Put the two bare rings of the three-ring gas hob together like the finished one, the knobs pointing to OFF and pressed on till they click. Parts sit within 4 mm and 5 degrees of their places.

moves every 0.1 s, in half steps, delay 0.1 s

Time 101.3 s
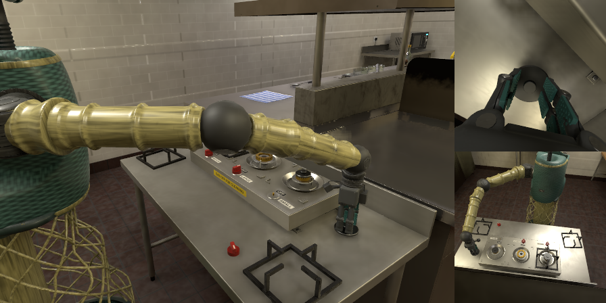C523 R594659463500600500555500583041e498554408

hold
hold
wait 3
R498482501
R497458499e497480481
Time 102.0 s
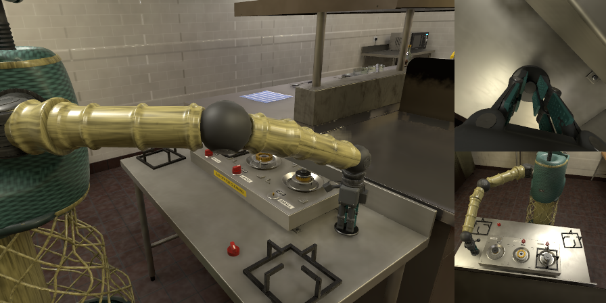C523 R594659463500600500555500583021e498554408

R499422498
R496394502
R491378516
R481378528e490430490
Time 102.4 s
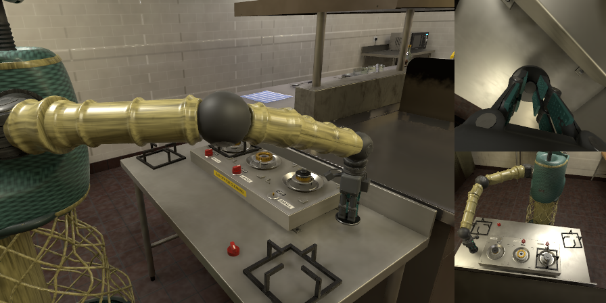C523 R594645463500600500555500583021e497546404

R466390551e491438496
R454410573e490442508
R442440594e496452525
R435464606e498464533
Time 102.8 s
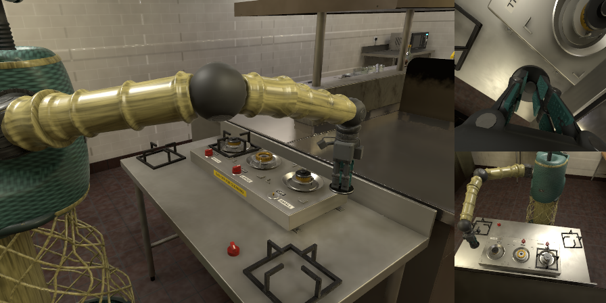C523 R587623473500600500555500583021e494532404

R431484611e501478538
R433494610500500500500e502482545
R432498608e503484551
R433498610e501486556
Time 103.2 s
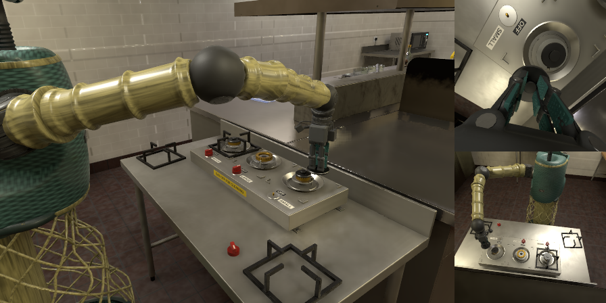C523 R573618496500600500555500584021e494526412

R431498611e501490561
R430498609e499486564
R430498609e498488567
R432498608e496490571
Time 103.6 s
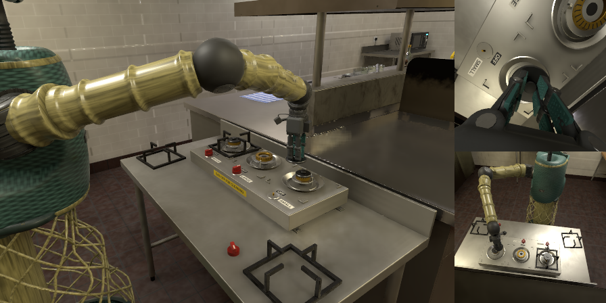C523 R559618519500600500555500584021e495523425

R433500607e495496574
R436504604e494500572
R441508592e494502567
R449512578e494508560
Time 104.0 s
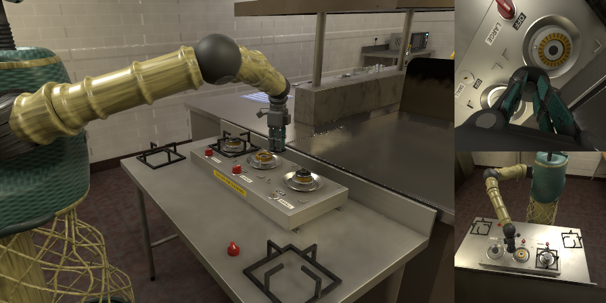C523 R545619542500600500555500583021e494522441

R462520560e494510547
R473524542e496512534
R486520524
R493516508
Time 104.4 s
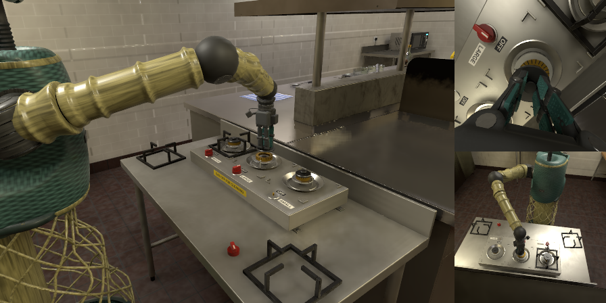C523 R536623556500600500555500584021e492524452

R498508501
hold
hold
hold
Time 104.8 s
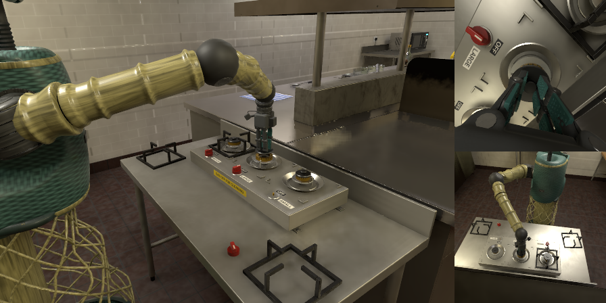C523 R535626557500600500555500584021e493525453

hold
hold
hold
R498498501
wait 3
R498504501
R498510501
R498514501
R499514503
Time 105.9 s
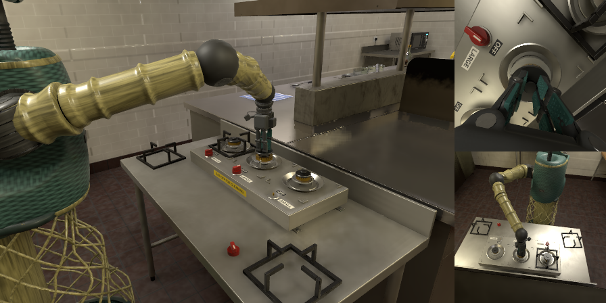C523 R535627557500600500555500584021e493526454

R498512501
R498510501
R500506500
R500502500
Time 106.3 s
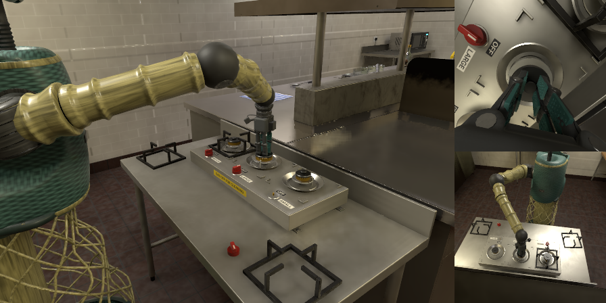C523 R535630558500600500555500583021e493527454

hold
hold
R498502501499500498519
hold
hold
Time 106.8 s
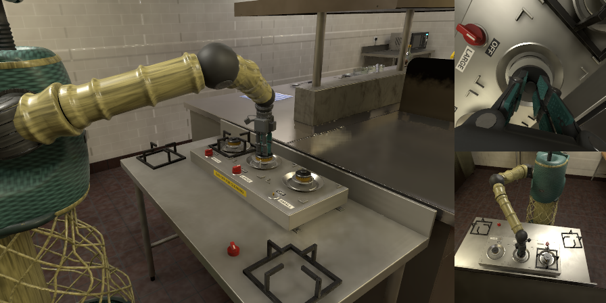C523 R535630558500600500555500583024e493527455

hold
R498492501
R494472501
R471460514502498499504e495476496
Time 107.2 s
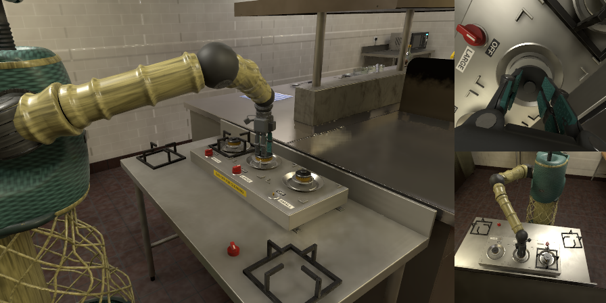C523 R535630558500600499555500583041e493527455

R434464534500496500500e490472510
R402478549500492500508e485468527
R389488559500490500500e483470535
R382494560500490500504e482478542
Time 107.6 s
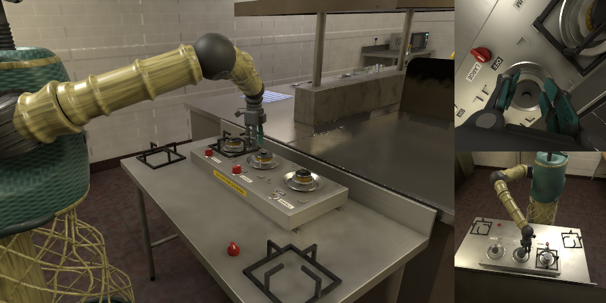C523 R522623564501600500552500585049e490521457

R381498558498488501500e480484550
R381500558498488501504e479488553
R382502560501486502500
R382502560501486502505
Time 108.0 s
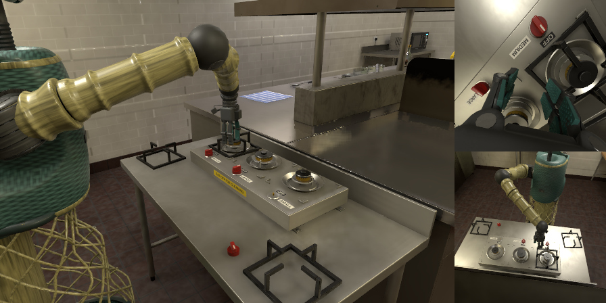C523 R497622577501600499545500589057e486517467

R381500558501484502500e471490564
R380500559500484500504e469496565
R382500560500484500500e466498567
R382500560501484502504e462498571
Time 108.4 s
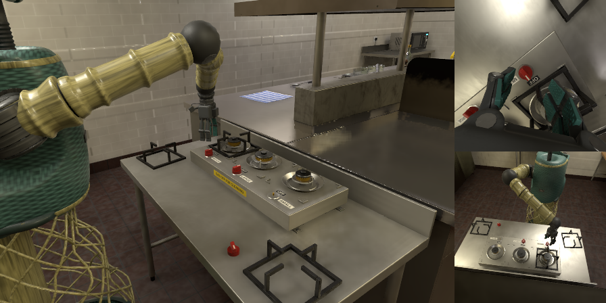C523 R472622590501600500535500594067e480514481

R382500560501484502500e459500571
R381500558500486500504e455504572
R380502559500486500500e452506574
R381504558500486500505e449508574
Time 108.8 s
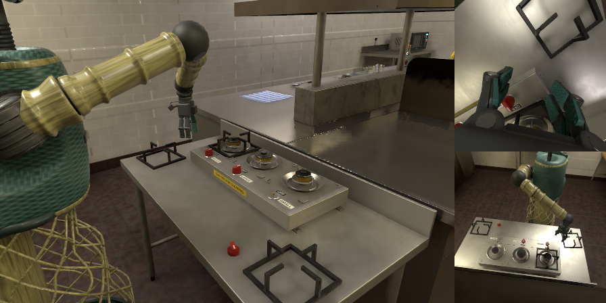C523 R447622603501600500524500597075e471514496

R381506558501486502500e445510574
R409506546501490502500e462522555
R455502522e497536520
Re525550495
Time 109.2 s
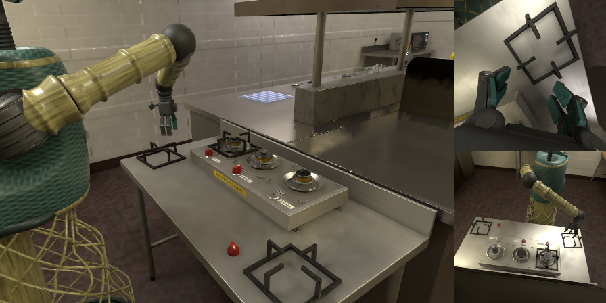C523 R423623614501600499514500599080e460517511

Re532556487
Re530558488
Re525558491
Re521558493
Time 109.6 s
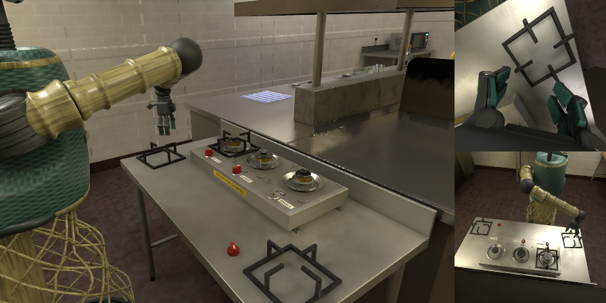C523 R422623615500600500514500599080e466528510

R500502500e520560491
Re516560496
R488508507500498500504e506558503
R448530526500494500500e476546536
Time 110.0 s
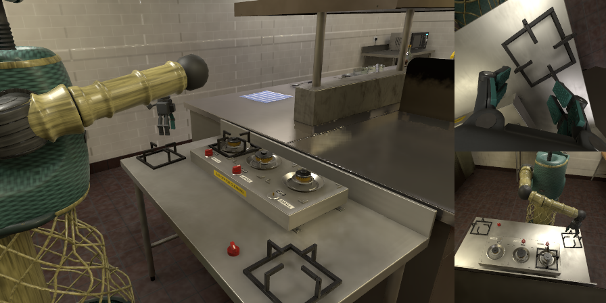C523 R422623615500600500514500599080e470540508

R419554540499492498508e454542557
R426574536499492498500e453542556
R455578522500494500500e469544535
R483558507
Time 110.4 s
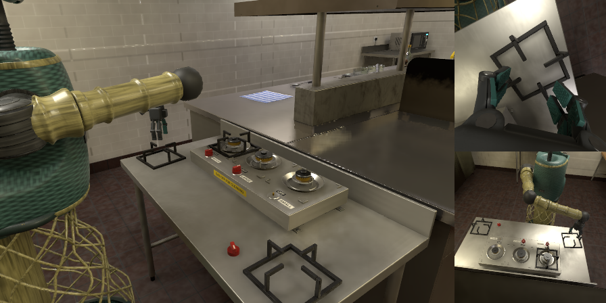C523 R409634622500600499509501600082e463551517

R498534501
R500516500
hold
hold
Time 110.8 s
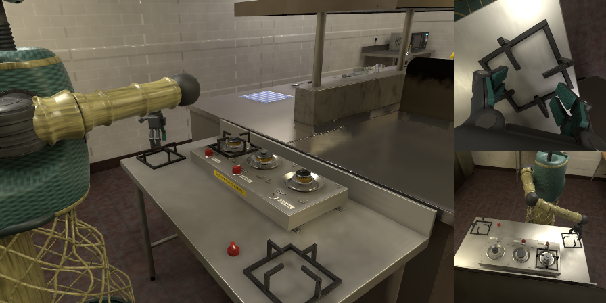C523 R407643623500600500508500600089e461555520

hold
R499498498
hold
hold
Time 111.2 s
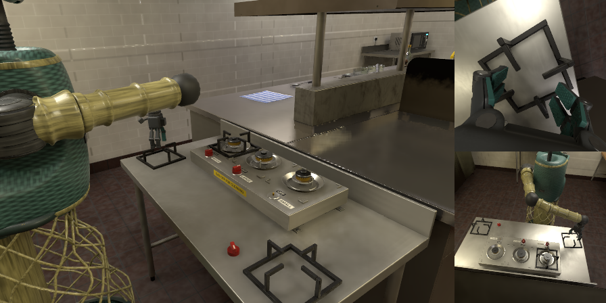C523 R407643623500600500508500600089e461555520

R503514496e505512497
R503528494e504518495
R503528494
R503520496
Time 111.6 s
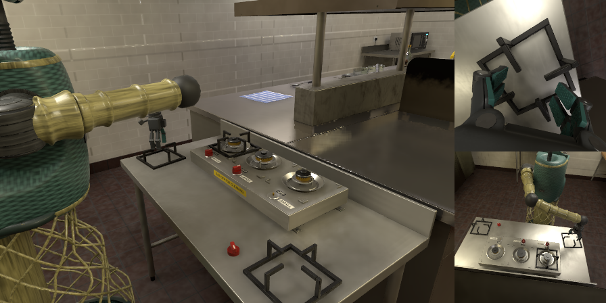C523 R407646622500600500508500600088e461557519

hold
hold
R500500500500500500463
R500500500
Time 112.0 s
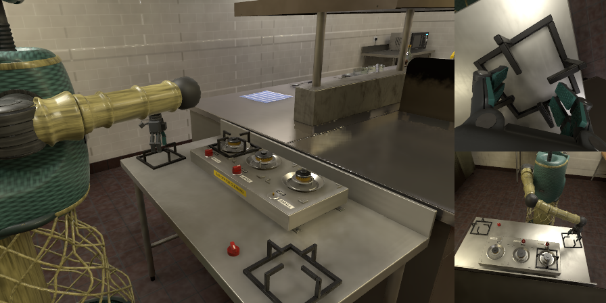C523 R407648621500600500508500600089e461558519

hold
hold
hold
hold
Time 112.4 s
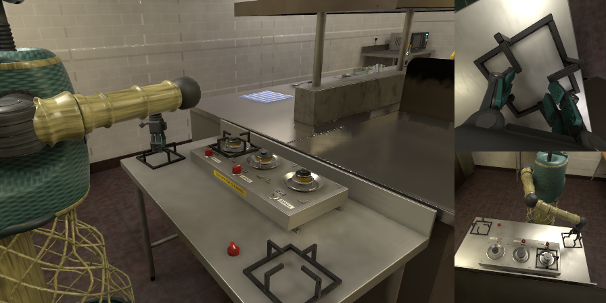C523 R408648621500600500508500600063e461558519

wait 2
R498480501e503494501
R496454500
R498416501502500499500e507454492
R499382498e507442492
R499362498500502500500e507432487
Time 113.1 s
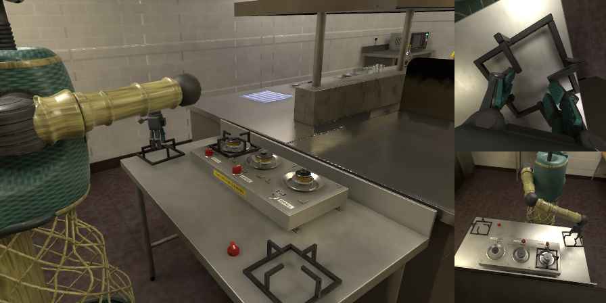C523 R407640622500600500508500600063e462554519

R505362497e507432484
R530378484500502500500
R561398469
R595436452502504499500e553468430
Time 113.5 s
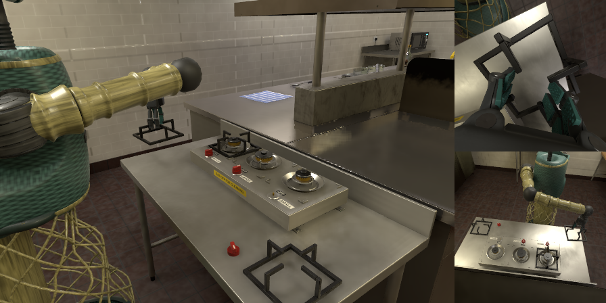C523 R409614620500600499509501600063e464540515

R614472442e561494421
R622492440500504500500e562502413
R620492441498504501500e556500415
R618492440498504501500
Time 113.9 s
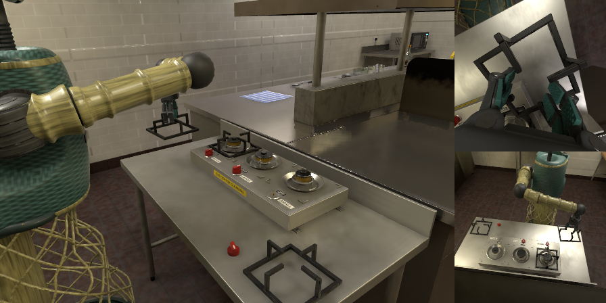C523 R432606609501600500511500599063e476536498

R619492439500504500500
R619492439500504500500e540500419
R620490441500504500500e536506421
R619492442500504500500e532508425
